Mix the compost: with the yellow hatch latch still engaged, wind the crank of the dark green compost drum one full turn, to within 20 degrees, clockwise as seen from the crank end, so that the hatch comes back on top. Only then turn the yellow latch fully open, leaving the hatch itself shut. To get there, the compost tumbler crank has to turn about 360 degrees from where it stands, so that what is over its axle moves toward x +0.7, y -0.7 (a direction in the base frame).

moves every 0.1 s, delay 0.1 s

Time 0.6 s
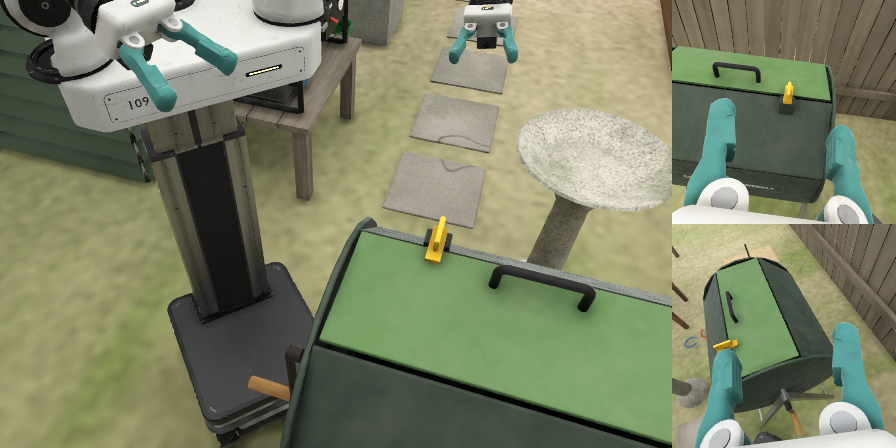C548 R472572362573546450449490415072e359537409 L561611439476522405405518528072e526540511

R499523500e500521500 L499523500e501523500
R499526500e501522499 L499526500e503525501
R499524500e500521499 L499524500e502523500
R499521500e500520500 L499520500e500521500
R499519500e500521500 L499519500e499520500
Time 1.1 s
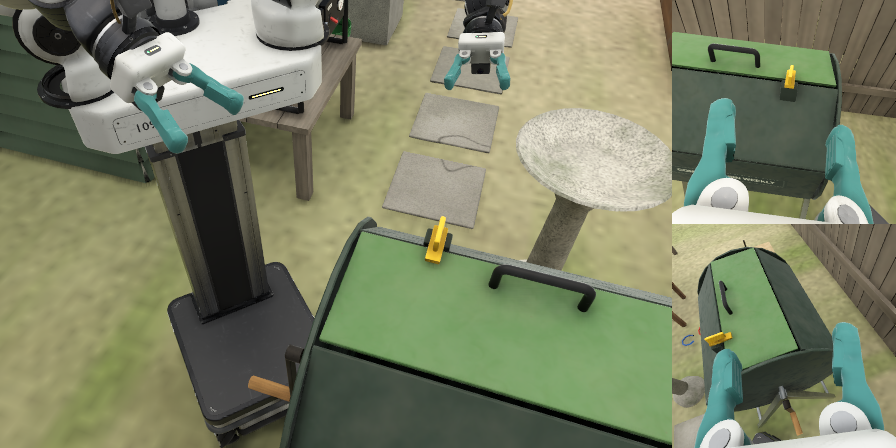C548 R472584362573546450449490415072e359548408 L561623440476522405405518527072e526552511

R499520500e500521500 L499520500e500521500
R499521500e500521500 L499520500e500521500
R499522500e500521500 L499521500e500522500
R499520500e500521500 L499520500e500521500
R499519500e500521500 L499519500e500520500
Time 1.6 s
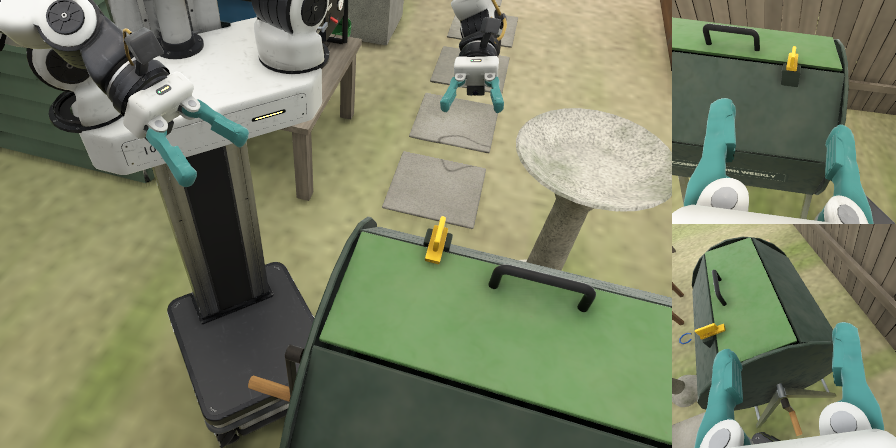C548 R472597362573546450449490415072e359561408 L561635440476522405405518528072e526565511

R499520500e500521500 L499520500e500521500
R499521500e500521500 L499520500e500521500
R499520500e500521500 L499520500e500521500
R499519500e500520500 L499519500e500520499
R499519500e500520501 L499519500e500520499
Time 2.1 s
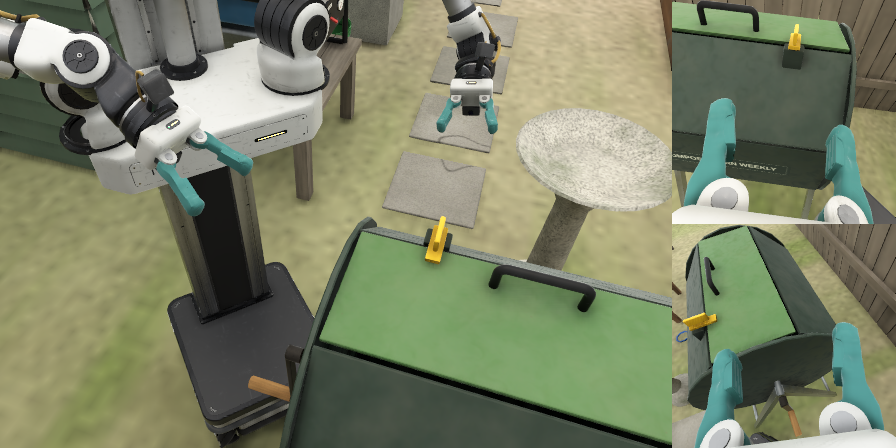C548 R472607362573546450449490415072e359572408 L561646440476522405405518528072e526576511

R499521500e500521500 L499520500e500521500
R499520500e500521500 L499520500e500521500
R499521500e500521500 L500521500e501522500
R499520500e500521500 L500520500e500521500
R499521500e500521500 L499520500e500521500
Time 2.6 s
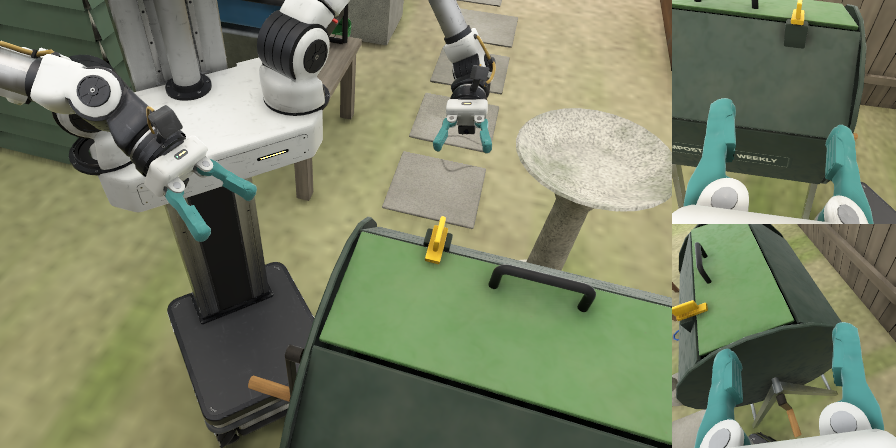C548 R472619362573546450449490415072e359583408 L561657440476522405405518528072e527588511

R499520500e500520500 L499520500e500520500
R499519500e500520500 L499519500e500520500
R500518500e500520500 L499518500e499519500
R499520500e500521500 L499519500e499520500
R499521500e500521500 L499520500e500521500
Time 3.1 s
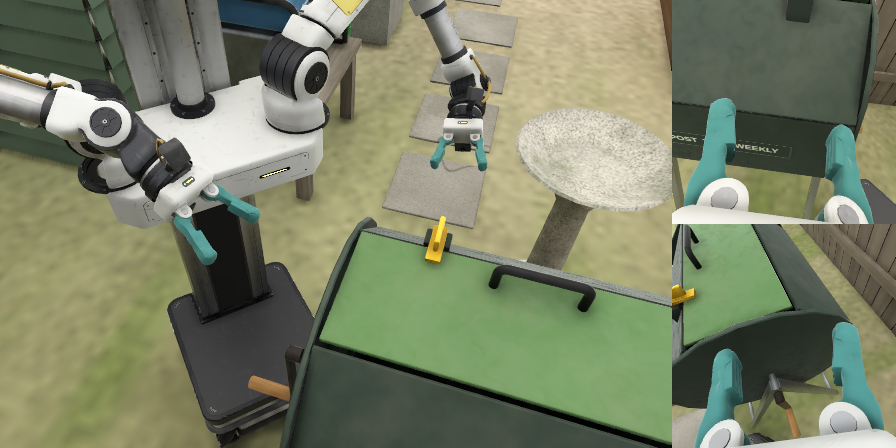C548 R472628362573546450449490415072e359592408 L561667440476522405405518528072e526596511

R499520500e500520500 L499520500e500521500
R499520500e500520500 L499520500e500520500
R499520500e500520500 L500520500e500520500
R499519500e500520500 L500518500e499519499
R499515500e500520501 L499515500e498517499
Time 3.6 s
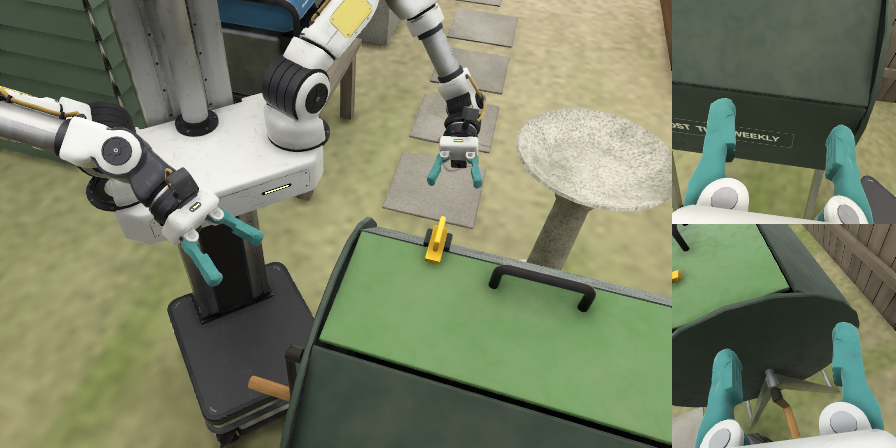C548 R472639362573546450449490415072e359603408 L561678440476522405405518527072e526607511

R499511500e500518501 L499511500e497514499
R499507500e500511501 L499506500e498509499
hold
hold
hold
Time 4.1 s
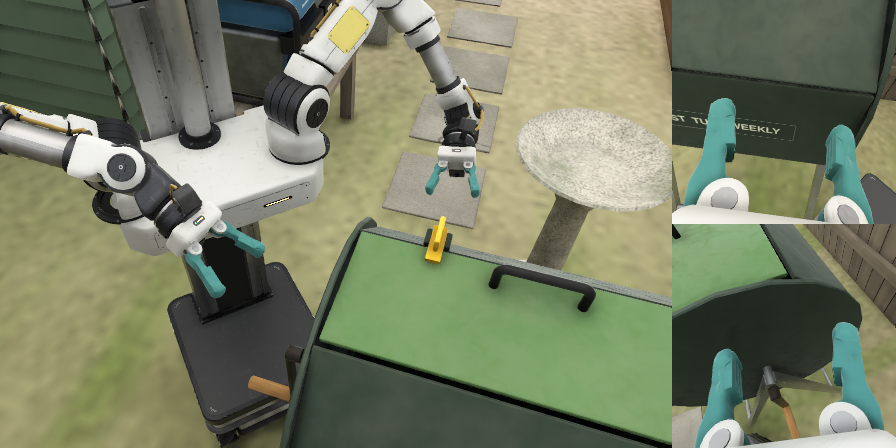C548 R472644362573546450449490415072e359610409 L561683439476522405406518528072e525613511

hold
R499507498501499500490
R499517496503499500500
R498531492506498500500
R497543490509496501500
R495551491510495501500
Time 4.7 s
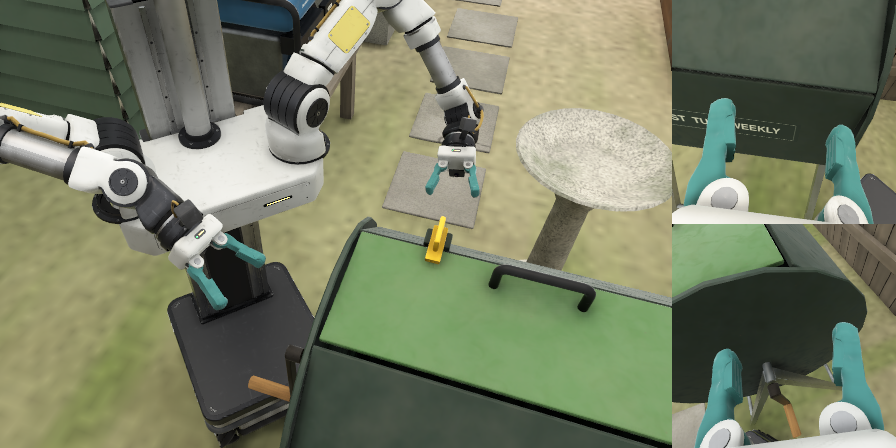C548 R472654360575549455451495413072e360612404 L561683440476522405405518528072e525613511

R493554493511495502500
R491554495512495502500
R490555498513495502500e519492487
R488555500514495502500
R486553501514495502500 L500500500
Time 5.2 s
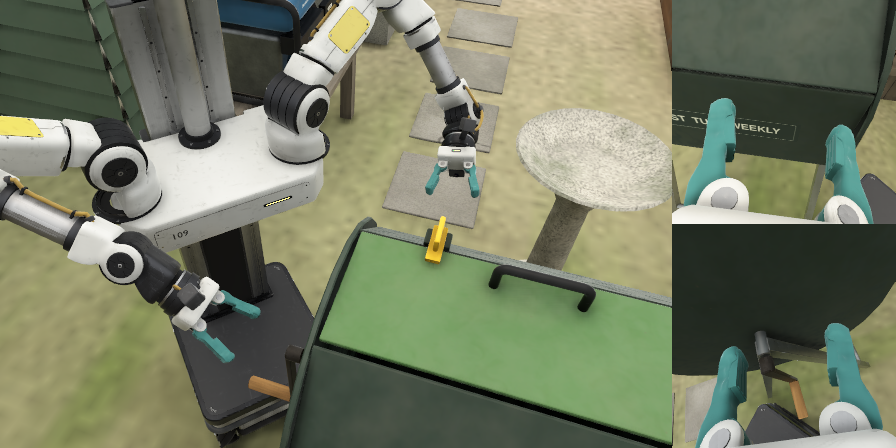C548 R468683357577558475460514409062e368612395 L560683439477522405405518527072e525613511

R485552502515495502500
R485553505516495503500
R483554507516494504500
R483553509516494504500
R483552511516494504500
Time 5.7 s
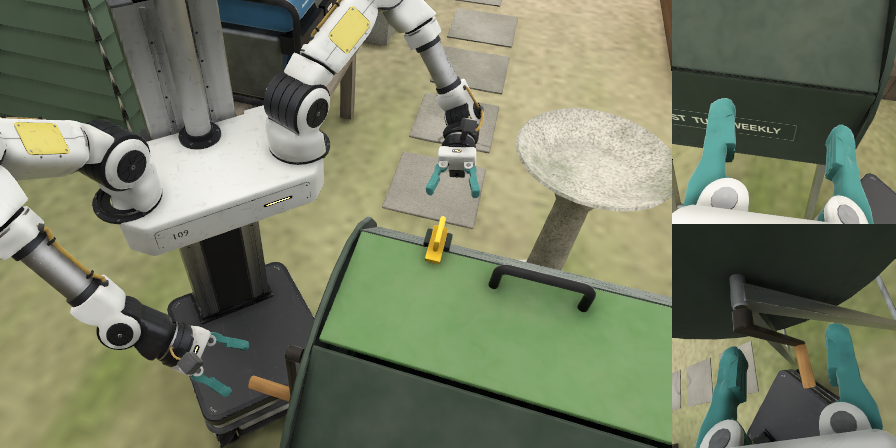C548 R461711359577564500469538413062e384615382 L561683439476522405405518528072e525613511

R484553513517494504500
R485552515517494504500
R487551517516493504500
R490550519515494504500
R494549520514494504500
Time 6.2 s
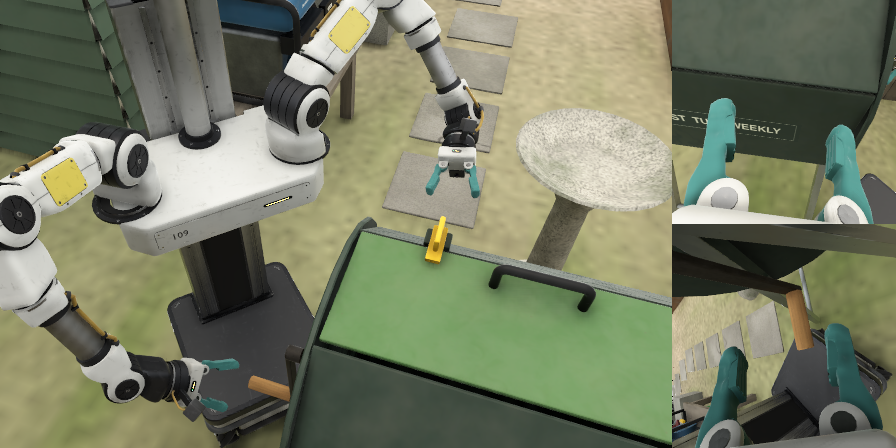C548 R454736366572564526475559423062e392631371 L561683439477522405405518528072e526613511

R500541519510496503500
R507532517506497502500
R515527517503499502500
R522525517501500501500
R527525518
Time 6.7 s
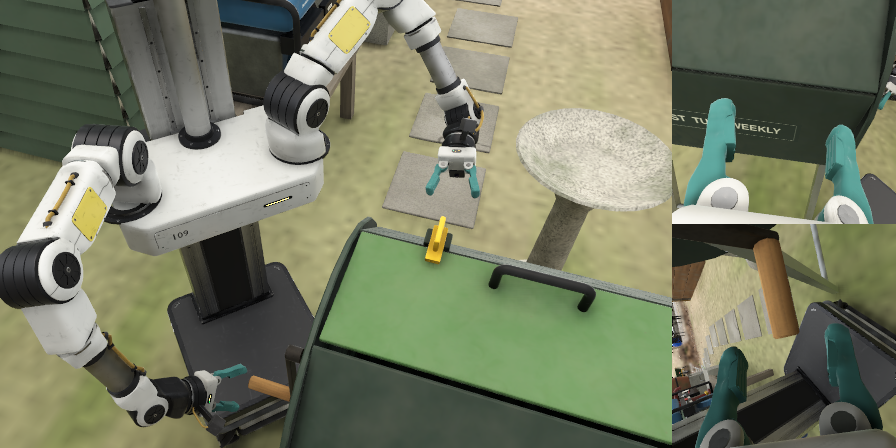C548 R456757375567561542478571433062e401651366 L561683439476522405405518528072e526613511

R528525519
R524522517
R520517513
R512511508
R506505504500500500460
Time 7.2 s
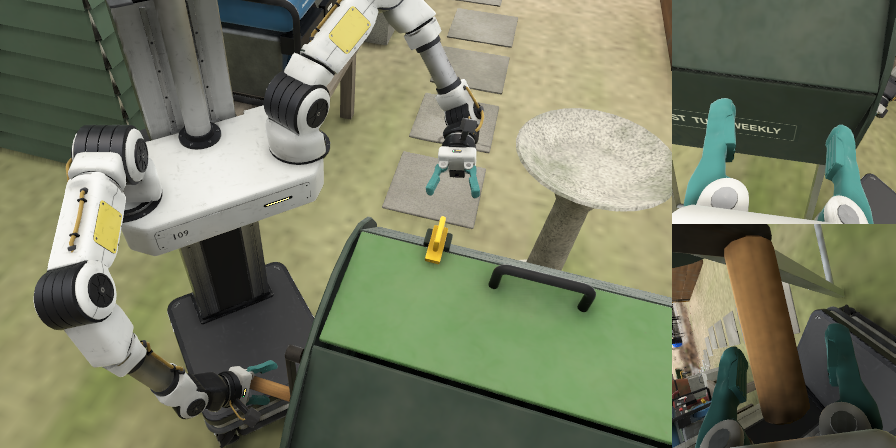C548 R470769384567561542478571433062e408664367 L561683439476522405405518528072e526613511

R503502502500500500460
R502501501499500500460
R500500501
R499500501500500500460
R499500501500500500475
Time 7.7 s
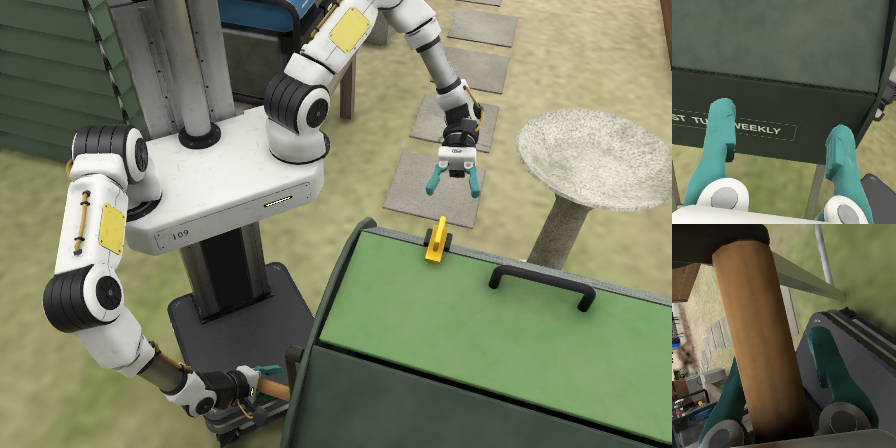C548 R472771385567561542477571433024e409666368 L561683439476522405405518528072e526613511

hold
hold
hold
R500500500
hold
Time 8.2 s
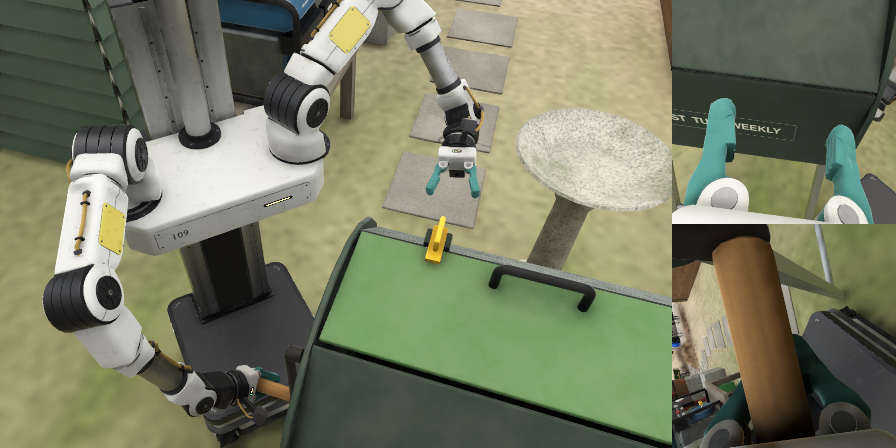C548 R472771385567561542477571433000e409666368 L561683439476522405405518528072e526613511

hold
R501499504
R503497509501501499500
R506496518502500499500
R509495528502500499500
R514491542503500498500
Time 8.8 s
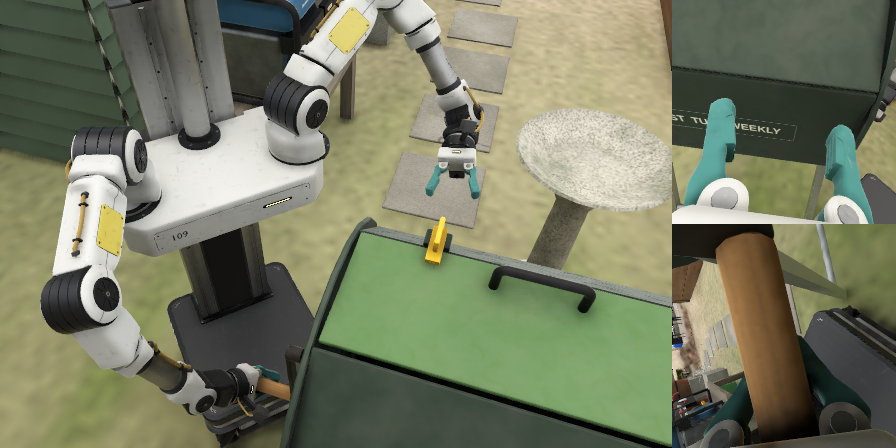C548 R473771389567560544478573435000e409666367 L560683438476522405406518528072e525613511

R517486550503501498500
R519478554504501498500 L500500503
R519471553505501498500 L500500503
R518464549506501497500 L500500501
R517458545506502497500
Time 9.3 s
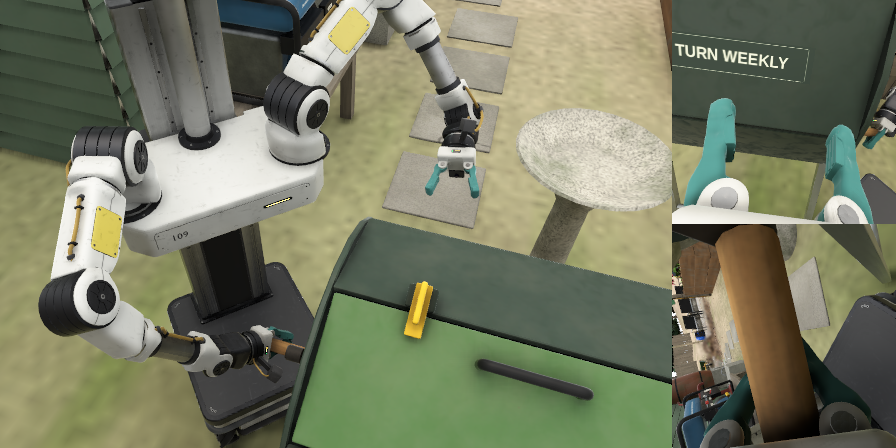C548 R479763410569553550481580443000e407668368 L560683439476522405405518528072e525613511

R515453539507501497500
R513448534507500498500 L499499501
R512445526505502498500e478491499
R510442520505502498500 L499499501
R508441513505501498500
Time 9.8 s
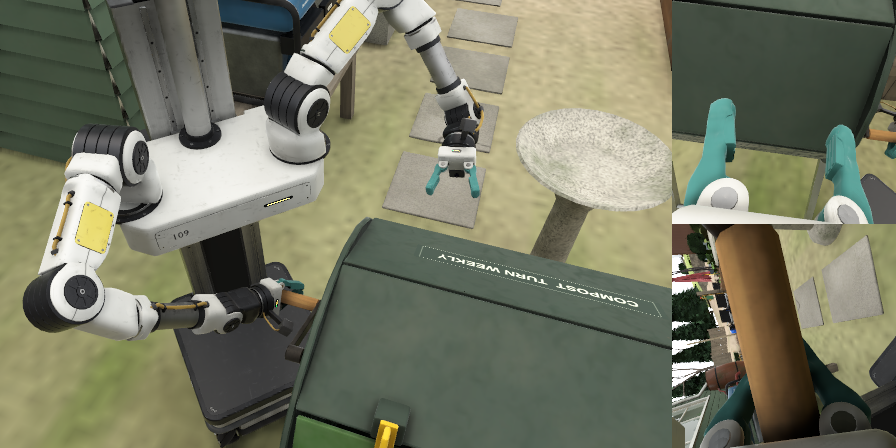C548 R486738429572538558486590458000e401664367 L561683440476522405405518528072e525613511

R505439507504501498500
R502440498502501499500
R500441492
R498445485
R495450480497500500500 L498499499
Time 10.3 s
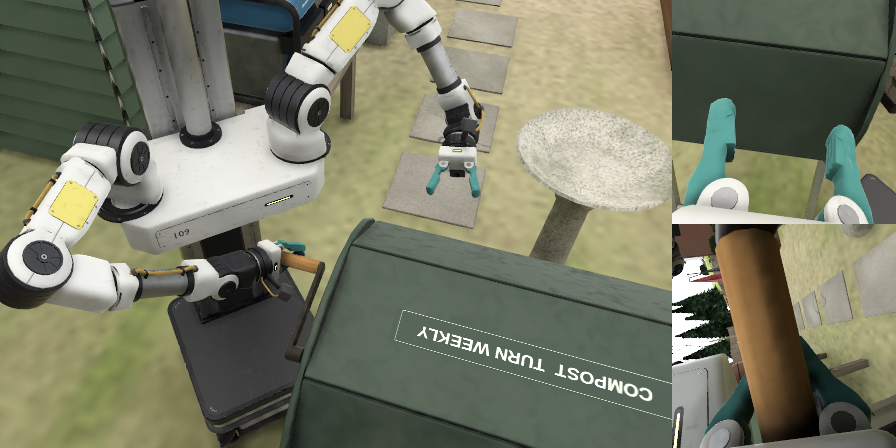C548 R486709430573533560487593464000e396643368 L561683440476521405405518528072e526613511

R494456475495500501500
R493462472493500502500
R491465469491500502500
R489469465489500502500
R487473459487500503500
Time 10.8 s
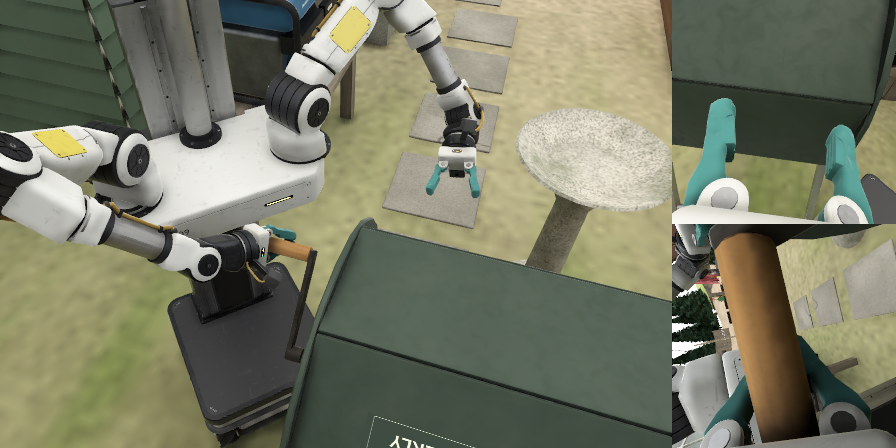C548 R482690416572543555484587453000e394608384 L561683440476521405405517528072e526613511

R485476455486500504500
R483480449484500505500
R481485444483500505500
R481491441483500505500
R480497439483500506500
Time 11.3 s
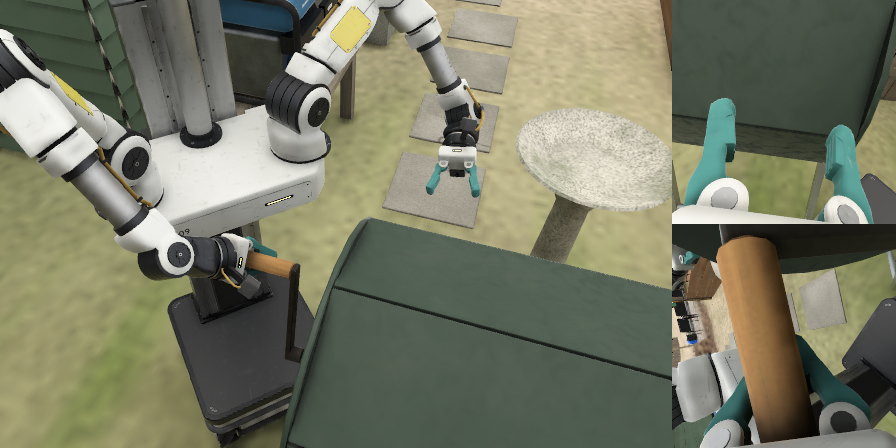C548 R476682396567560543478571434000e396594402 L561683440476521405405518527072e525613511

R480504438484500506500
R480510438486501505500
R480517438487501504500
R481522440489501503500
R482528445492501503500
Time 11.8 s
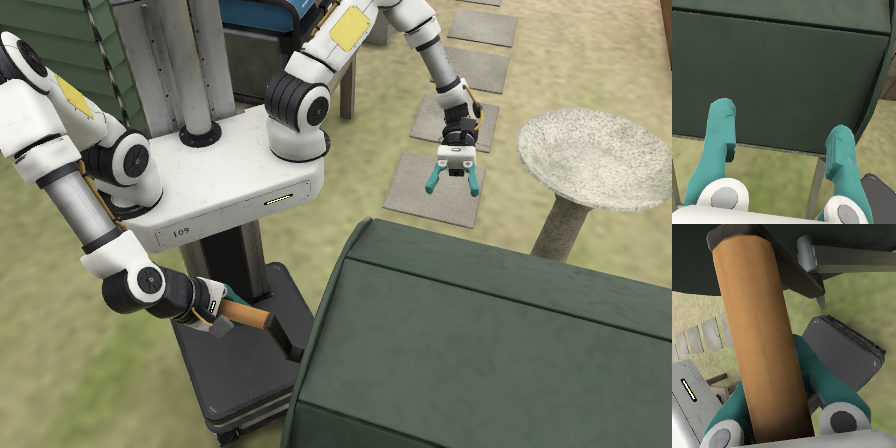C548 R465687367560576524473547416000e396596399 L561683440476521405405518527072e526613511

R484534449494502502500e492527466
R486540454497502501500
R488545459 L500500497
R491550466501501500500
R493554473502502499500
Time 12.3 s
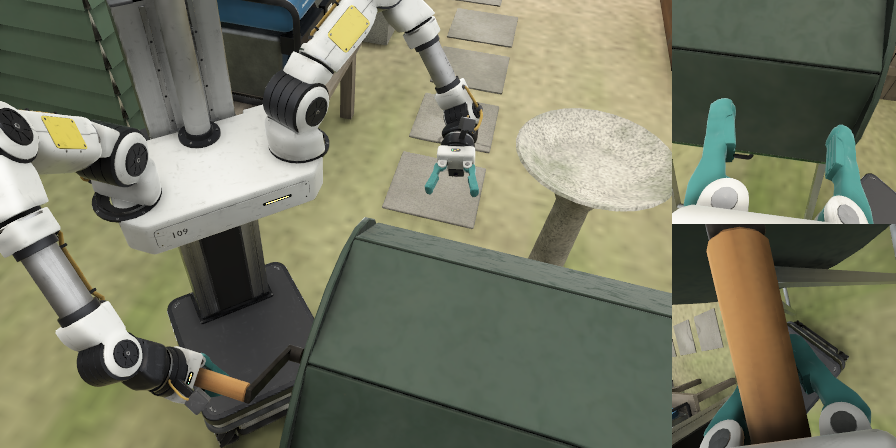C548 R458703348559579519472542414000e394607385 L560683440477522405405518527072e526613511

R496556481505502498500
R499558489506501498500 L500499498
R501559498507501497500
R504559505508501497500e500554482
R507558513508501497500e501553487 L501500499
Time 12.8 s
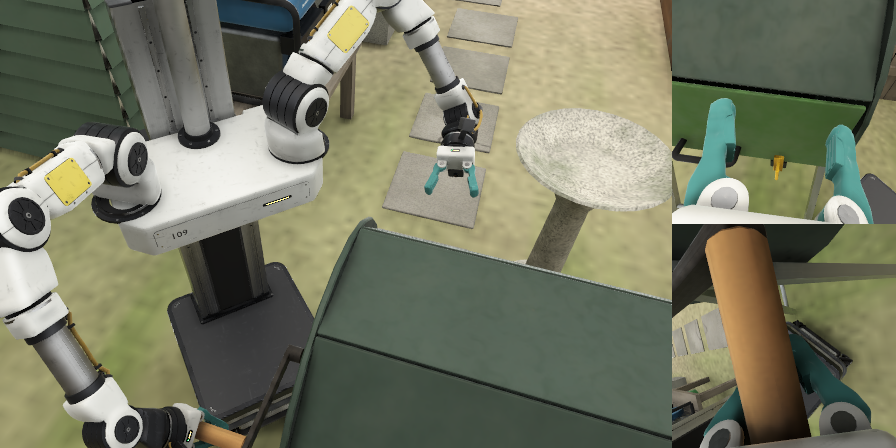C548 R456729341562574527473552419000e394630371 L560683440477522405405518527072e525613511

R510556520507501497500e503551491
R512552527506501498500
R514549533506501498500
R516544540506500498500
R518540545504500498500
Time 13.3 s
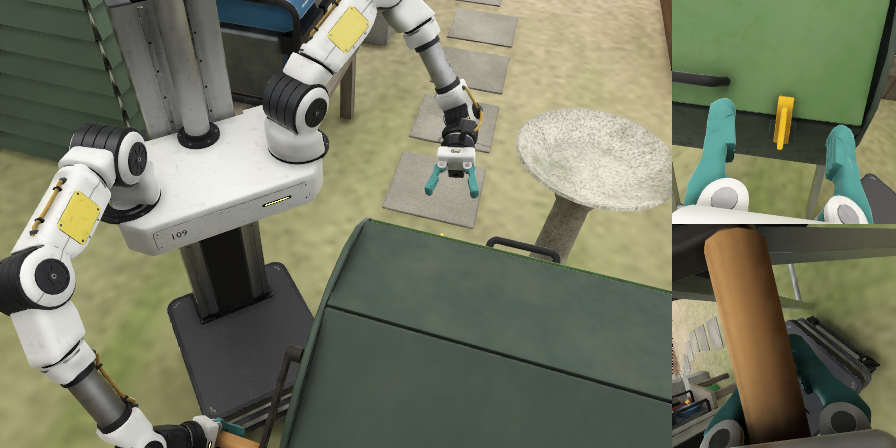C548 R459755351565567537475564427000e396654367 L560683439477522405406518528072e526613511

R519534550503501499500
R521529553503501499500
R521521555502501499500
R521514556502500500500
R520508550501500500500
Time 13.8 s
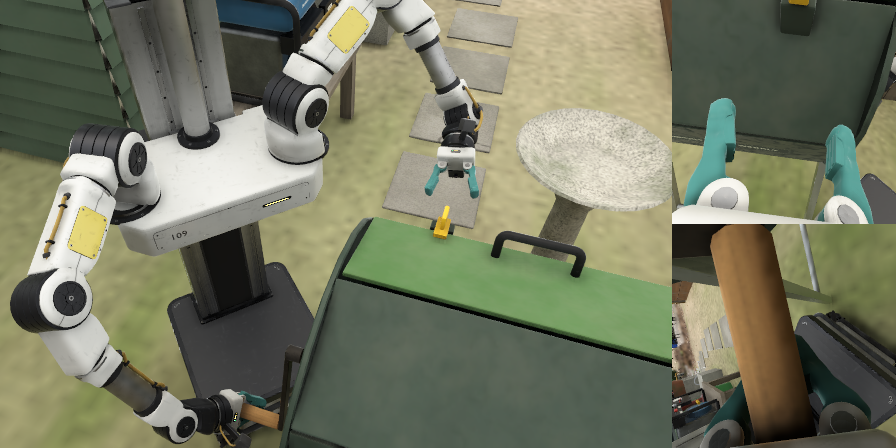C548 R467769373567562541477570432000e397668368 L560683439476522405406518528072e526613511

R518504542501500500500
R514501530
R510500521500500501540
R508499513500500501540
R506499510500500501540
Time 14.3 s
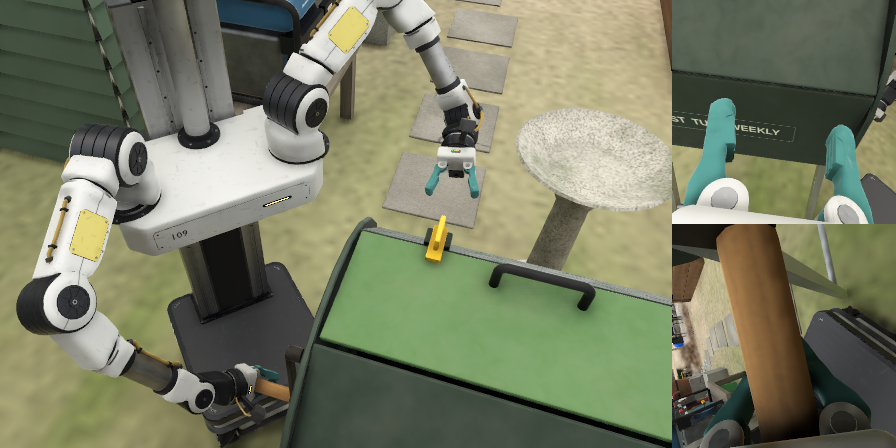C548 R471771387568560543478572434000e397672369 L560683439476522405406518528072e526613511

R506499508499500501540
R506499508499500501540
R506499507500500500540
R505499507500500500525
hold
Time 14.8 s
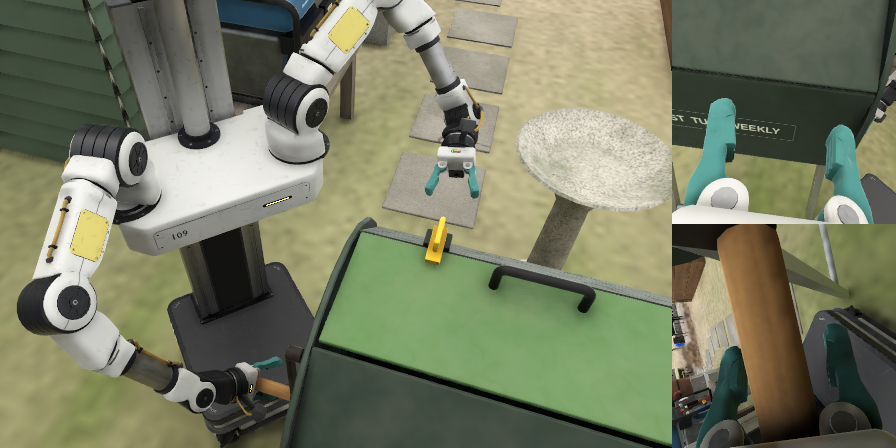C548 R472771387568560543478572434072e397672369 L560683439476522405406518528072e526613511

hold
hold
R500497500499500501500 L501496499501500500472
R495494492 L501490495504500501500
R487487486 L500480489507500502500
R480483486e485480497 L498471482510501503500
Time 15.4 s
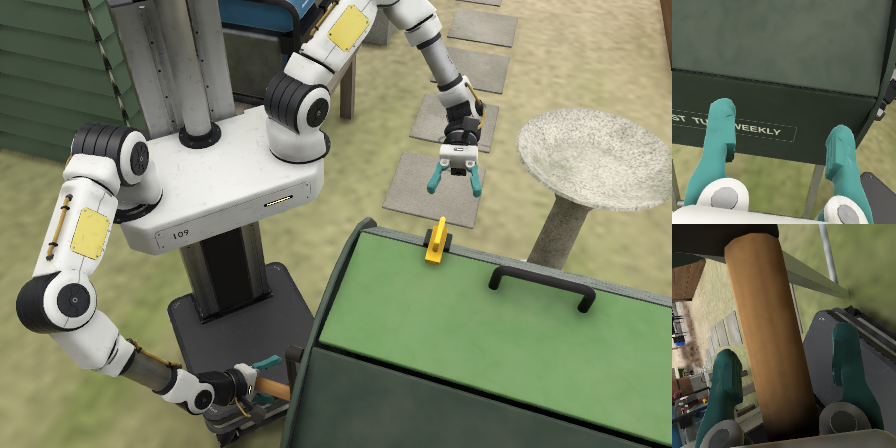C548 R470768384567560543478572434072e396669369 L561679437476527407405515528068e524608507

R478481486499500501500e483479498 L497464477513501503500
R478480486 L496460474514500503500
R478480486 L494459473512500503500
R478480486 L492458473511500503500
R478480486 L491458473510500502500
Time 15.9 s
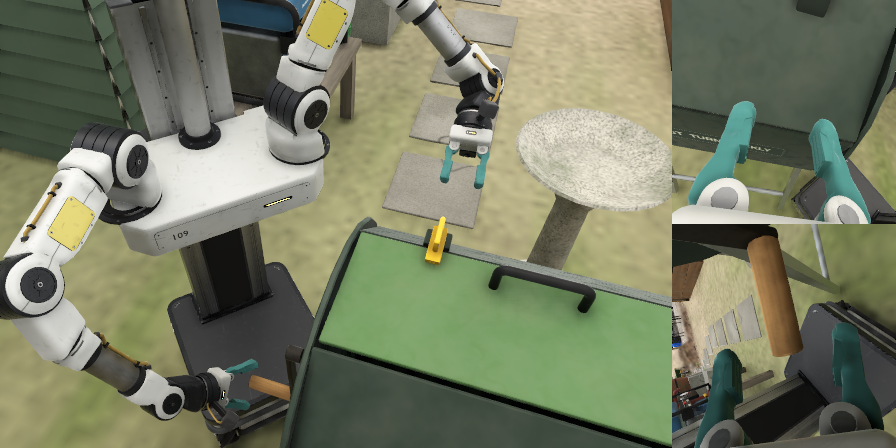C548 R459759378567562542477571433072e389660368 L559661425474545415405504531044e513594492

R479480487 L489459471508501501500
R482483490 L487461469506501500500
R485486492 L485464468504501499500
R490491494 L484470468503500498500
R494494496 L483476468502500499500
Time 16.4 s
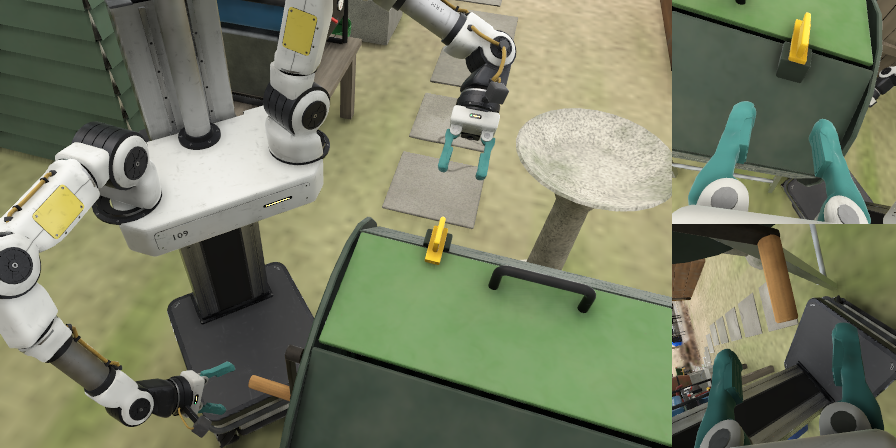C548 R450750372567561542477571433072e384650370 L553642409473556422405499532044e498586475

L485485472
L488494477500500500500
L490501480
L491506480
L491512477
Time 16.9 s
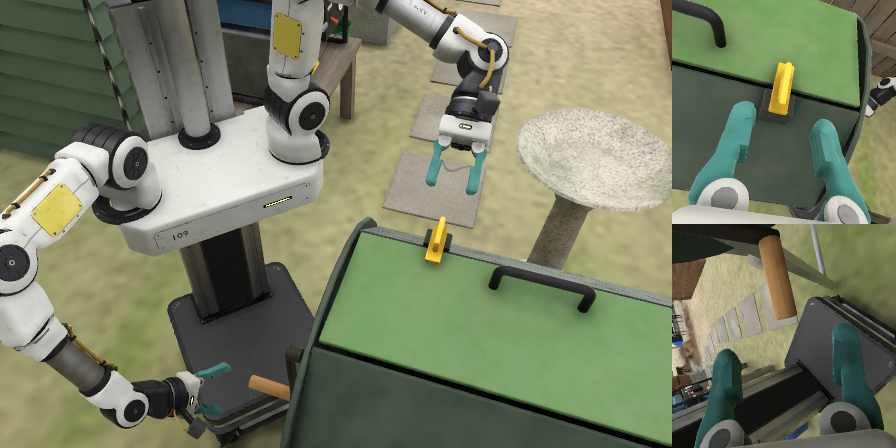C548 R449749371567561542477571433072e383649370 L546638395474558423405499532044e491586469

L491517474e523502513
L492518476
L493515481499500499500
L495510488
L497505494500500499460
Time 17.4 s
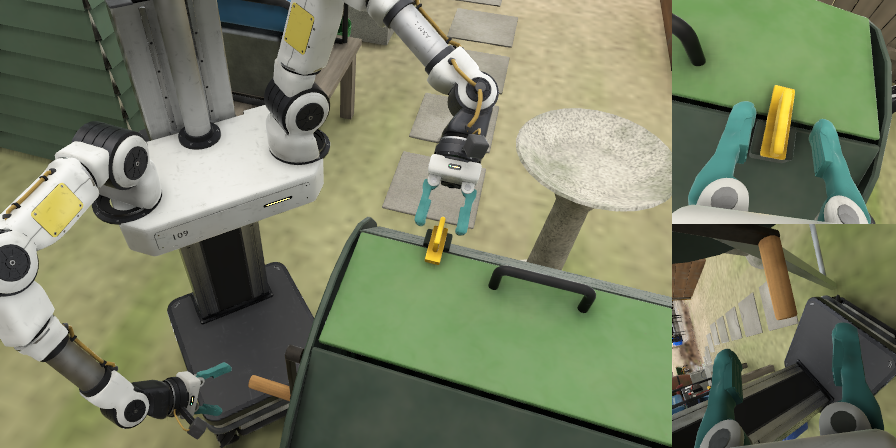C548 R449750371567561542477571433072e383649370 L541646382473558423405500533044e502587474

L499502498500500500460
L500500500500500500460
L500500501500500500464
hold
hold
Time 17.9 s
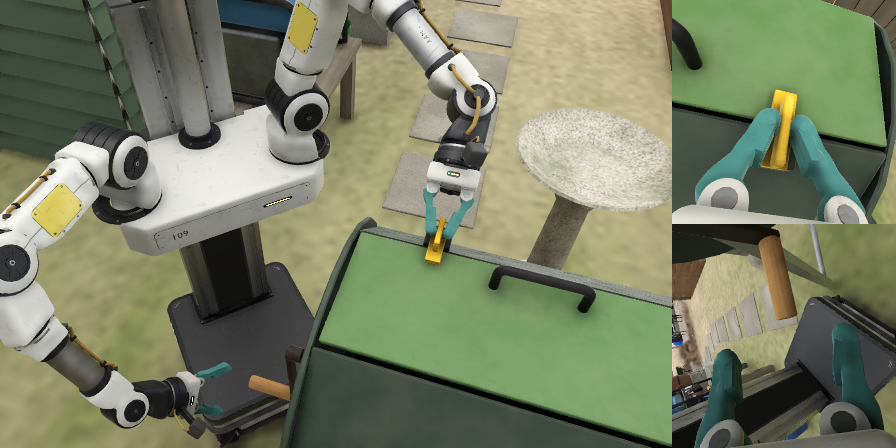C548 R449749371567561542477571433072e383649370 L541647381474558423405500532007e504588474

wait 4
R499498501
hold
hold
hold
L499499501499498500500
L499499501499494500500
L500499501498489501500
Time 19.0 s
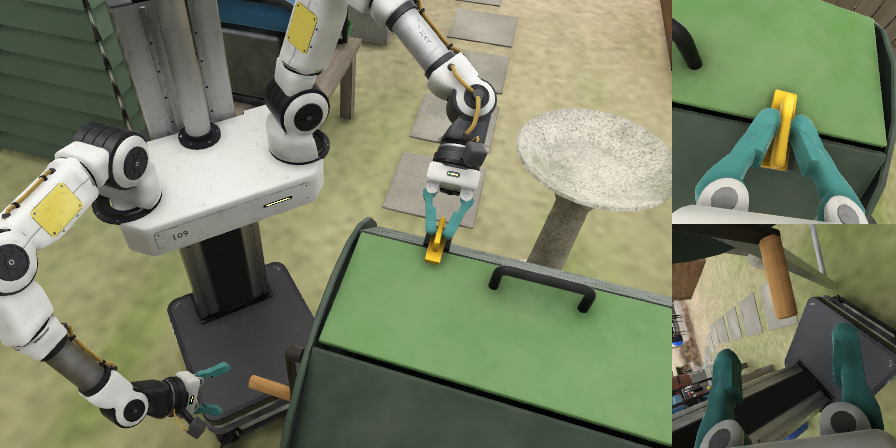C548 R449749371567561542477571433072e383648370 L541647381474558422405500532007e503588474

L500499500498485501500
L501500500498482501500
L502500500498480501500
L503500501499479501500
R500500501 L504500501499479501500e461506483
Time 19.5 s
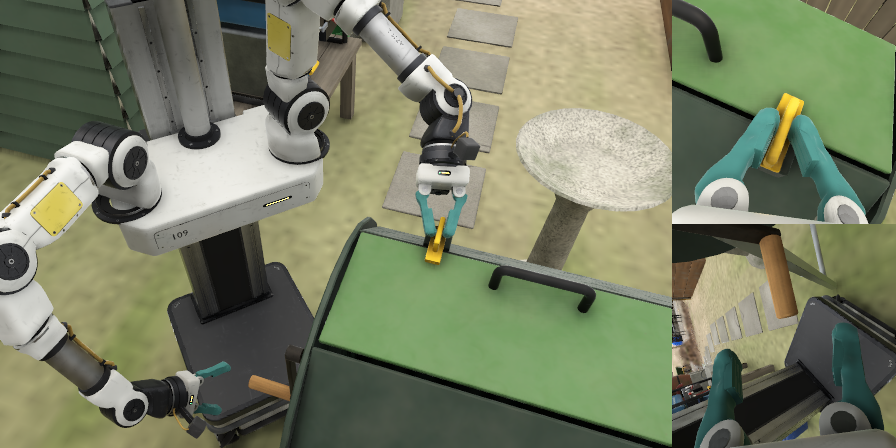C548 R448749371567561542477571433072e383648370 L541647381494553415400501508009e486586464

L504500501499480501500e470505495
L502500501498481501500e481502507
L502500502498481501500e489499515
L502500502499481501500e493498518
L502500502500481501500e495499517
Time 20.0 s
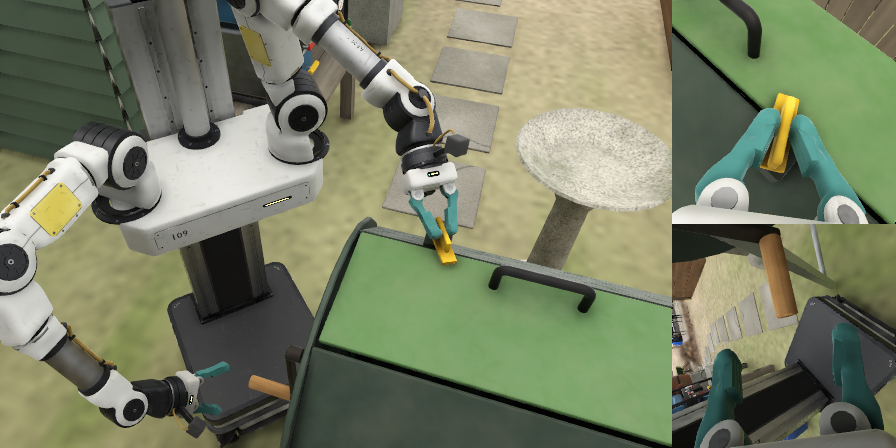C548 R448749371567561542477571433072e383648370 L543647381525551417404501472007e471587463

L502500502500481501500e496500514
L501500503500482502500e498499511
L501500503501482502500
L501499503501482502500e514496513
R500499501 L501499503501481502500
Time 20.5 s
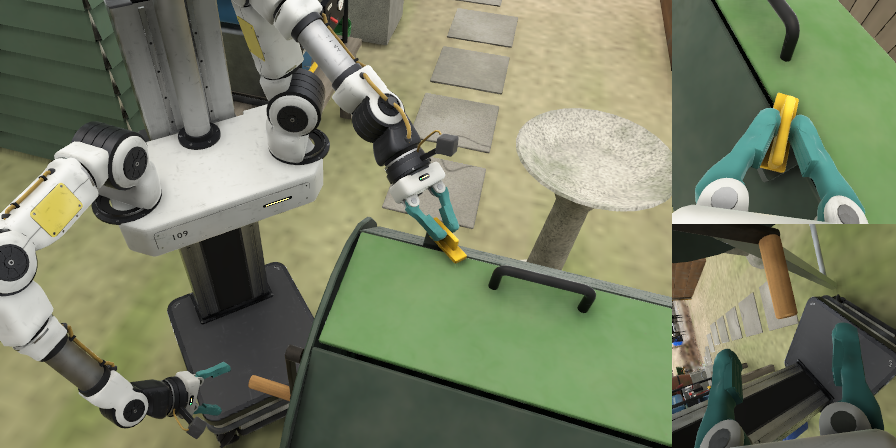C548 R449749371567561542477571433072e383648370 L545647381553552433421501439007e471587471

L501500503501481503500e523496506
L501500503502482504500
L500500503503482504500
L500500503503482504500
L500500503502481505500
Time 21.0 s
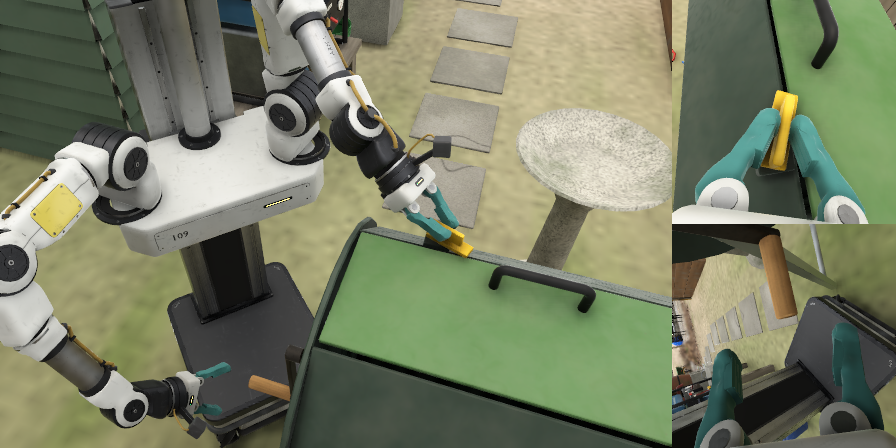C548 R449749371567561542477571433072e383648370 L545647382568556453443501418007e478586471

L500500504501482505500
L499500503501483505500
L499500503501486505500
L499500503501490504500
L499499502500493503500
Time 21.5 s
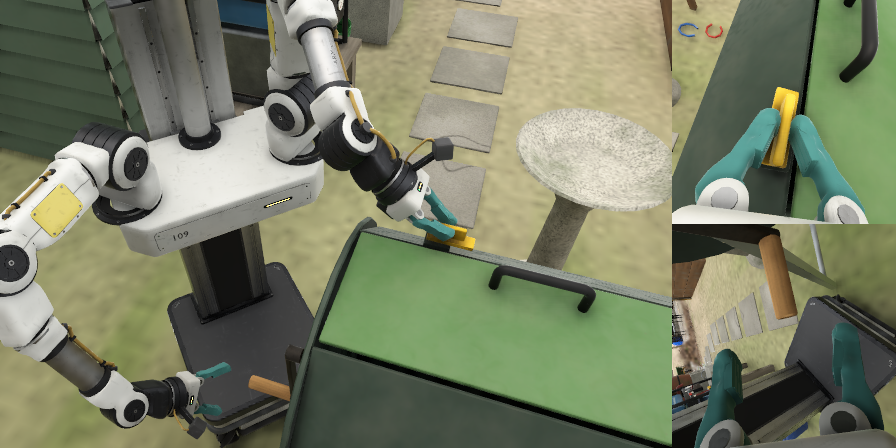C548 R449749371567561542477571433072e383648370 L546647384575562477470501405007e486586466

hold
hold
L500499502500500500500
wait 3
L500499502499500500523
hold
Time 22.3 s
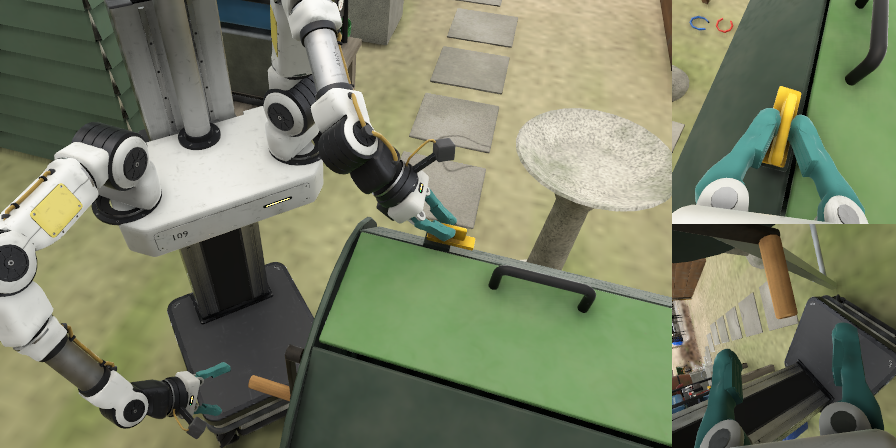C548 R449749371567561542477571433072e383648370 L546647384575564481475502403007e488586465

hold
hold
hold
L500499500500500500500
L500499500500500500540
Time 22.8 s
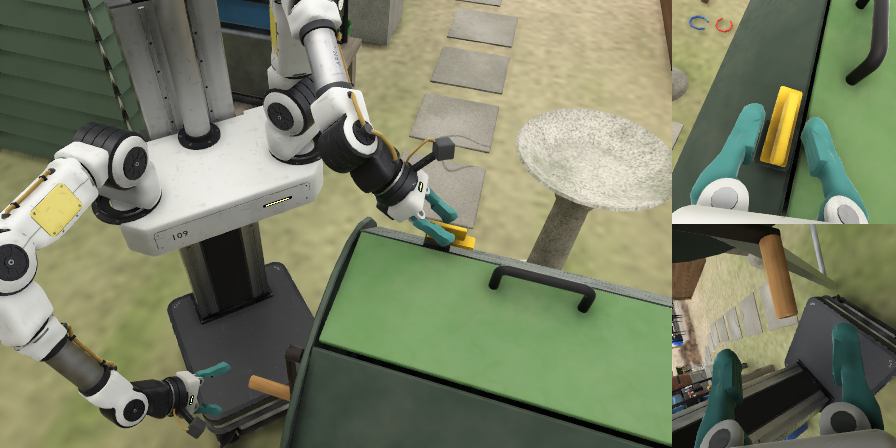C548 R449749371567561542477571433072e383648370 L546647384575564481475501403030e488586465

L498496501500499500540
L497491502500499501528
L494481502499501501500
L491471503499504500500
L488464504500508500500
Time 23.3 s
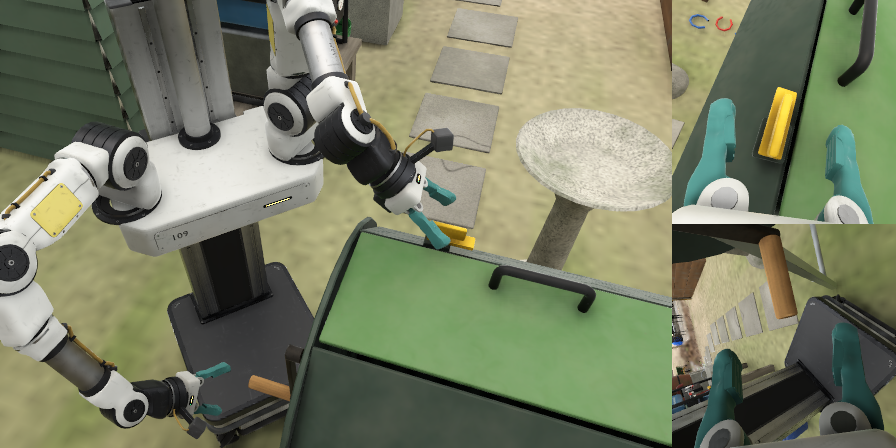C548 R449749371567561542477571433072e383648370 L544642384574564480474500403072e486586466

L486461503500511500500
L486463502500514500500
L488467502500515500500
L492474502500512500500
L495483502500508500500
